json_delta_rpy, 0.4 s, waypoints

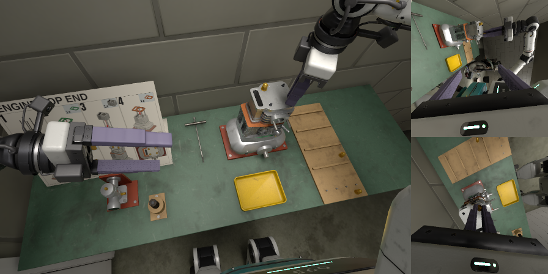R 496 -135 275, 0 1 -100, -87 49 1, 13. L 360 201 334, 0 -94 -34, 1 -34 94, 110. Base. Camera 204 136 708, 44 -7 -90, -14 -99 1

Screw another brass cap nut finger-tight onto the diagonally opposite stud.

{"right": {"position": {"x": 0.0, "y": -0.1, "z": 0.0}, "rotation": {"roll": -0.5, "pitch": 0.1, "yaw": 0.2}, "grip": 0.20}, "left": {"position": {"x": -0.3, "y": -0.6, "z": -0.7}, "rotation": {"roll": -0.2, "pitch": 0.1, "yaw": 0.2}}, "base": {"forward": -0.1, "left": 0.0, "turn_left": 0.0}}
